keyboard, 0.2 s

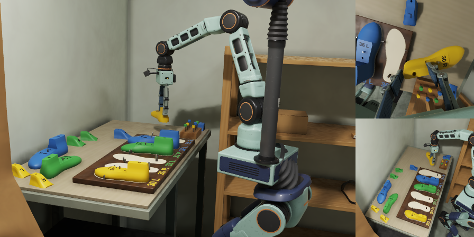R -55 355 1778, 0 100 1, -27 -1 96, 67. Base. Camera 507, 1 22 98, 100 -3 0

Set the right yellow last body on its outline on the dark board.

> a3 r16 s52 q6 x10
